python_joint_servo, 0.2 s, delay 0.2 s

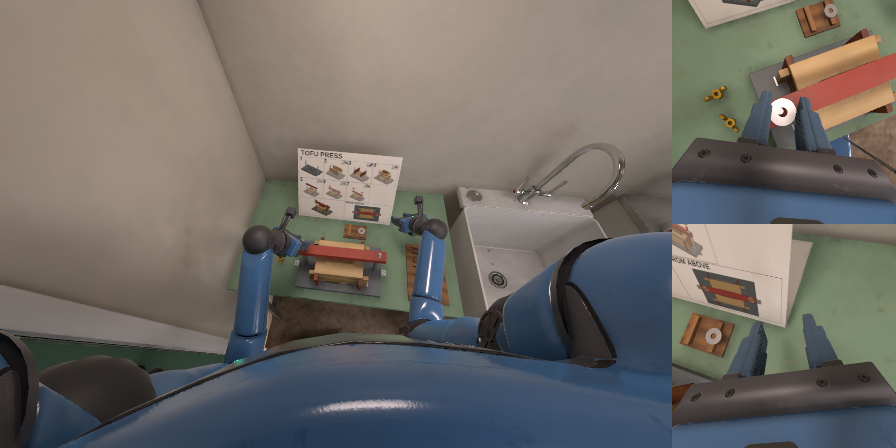R joints 24 0 98 27 -61 141, 562 -338 108, 70 12 -71, 16 -99 0, 44. L joints -14 -3 124 16 -92 154, 461 55 198, 37 -37 -85, -71 -71 0, 30. Torso joints 758. Base. Camera 99 -10 870, 53 -7 -85, -14 -99 0
right.servo_j([0.425, 0.004, 1.705, 0.466, -1.064, 2.458])
right.gripper.move(0.044)
left.servo_j([-0.252, -0.061, 2.165, 0.273, -1.612, 2.690])
left.gripper.move(0.030)
torso.move(0.758)
base.move(0.000, 0.000, 0.000)

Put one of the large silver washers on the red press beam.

left.servo_j([-0.250, -0.077, 2.129, 0.274, -1.562, 2.675])
left.gripper.move(0.000)
